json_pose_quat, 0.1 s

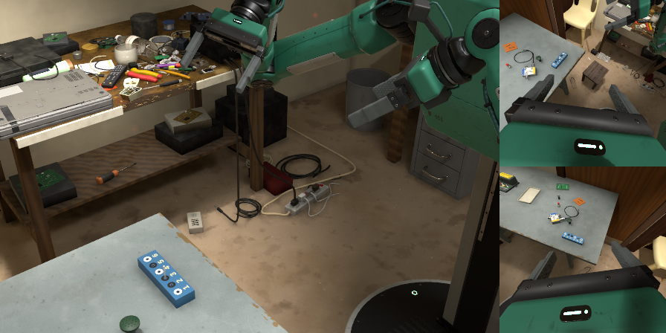R 536 -298 325, 76 29 -58, 50 -84 22, 110. L 443 22 368, 39 -67 -63, -88 -47 -5, 110. Camera 1064 608 796, -47 -70 -55, -83 56 -1
{"right": {"position": [0.536, -0.298, 0.325], "rotation": [0.020, -0.843, -0.284, -0.456], "gripper": 0.110}, "left": {"position": [0.443, 0.022, 0.368], "rotation": [0.201, 0.769, -0.474, 0.379], "gripper": 0.110}}

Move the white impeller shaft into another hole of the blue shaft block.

{"right": {"position": [0.559, -0.281, 0.295], "rotation": [0.020, -0.870, -0.256, -0.421]}, "left": {"rotation": [0.201, 0.769, -0.473, 0.380]}}
